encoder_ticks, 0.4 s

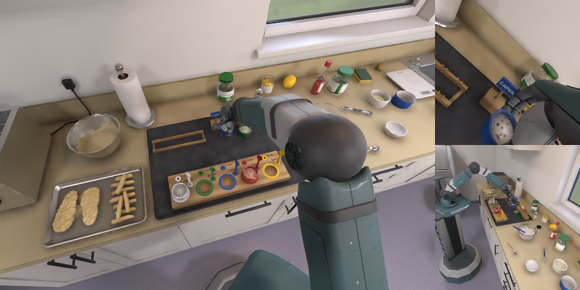R joints -54 43 88 12 0, 444 545 88, 0 1 -100, 60 80 0, 50, tips 15 12 124, 24 77 125, 7 77 125. Torso joints 707. Base. Head 40 55. Camera -4 220 738, 44 37 -82, 64 -77 0
1439,2543,3046,2179,2051,50,15,12,124,24,77,125,7,77,125,707,0,0,2048,2501,2670

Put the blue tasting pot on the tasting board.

1432,2414,3107,2245,2049,35,16,23,123,23,70,124,7,71,124,707,0,0,2048,2501,2670
